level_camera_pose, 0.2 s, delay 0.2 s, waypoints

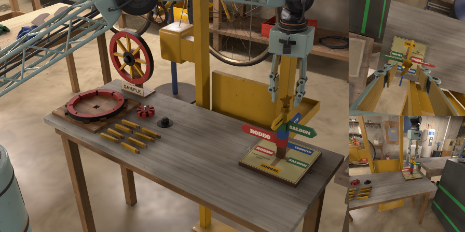R 339 700 1245, 0 100 0, -85 0 52, 62. Base. Camera 970, -3 52 85, 100 5 0
R585675561500600500415500552062 B500500500

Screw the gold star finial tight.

R585675561500600500401500488062
